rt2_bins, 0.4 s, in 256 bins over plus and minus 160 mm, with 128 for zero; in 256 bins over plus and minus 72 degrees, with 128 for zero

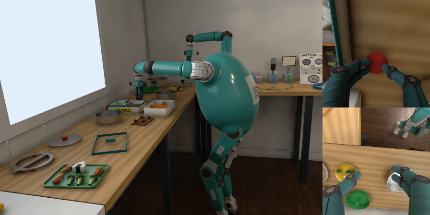R 398 -388 244, 8 3 -100, -34 94 0, 70, tips 0 -44 146, 12 43 147, -12 43 147. L 620 55 58, 0 0 -100, 21 -98 0, 25, tips 0 21 145, 12 -22 146, -12 -22 146. Base. Camera -521 1713 507, 49 -84 -26, -87 -49 -7

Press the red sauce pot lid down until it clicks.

0 128 128 128 128 128 128 114 128 128 128 128 128 128 128 128 128 128 128 123 128 128 128 192 128 129 129 128 128 128 128 128 128 128 128 128
